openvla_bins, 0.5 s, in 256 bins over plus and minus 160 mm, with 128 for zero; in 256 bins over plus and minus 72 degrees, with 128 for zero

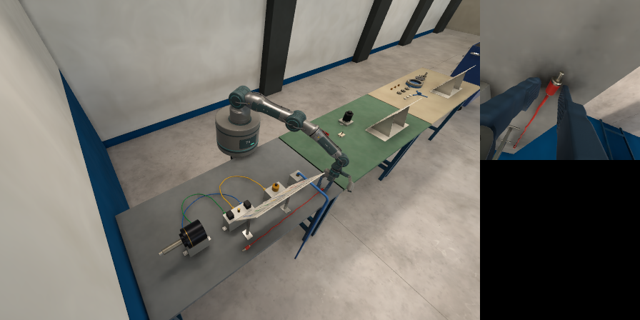R 567 209 1451, -28 85 45, 75 49 -45, 34. Base. Camera 1196, 2 -69 -72

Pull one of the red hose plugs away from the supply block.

128 128 128 128 128 128 1 128 128 128
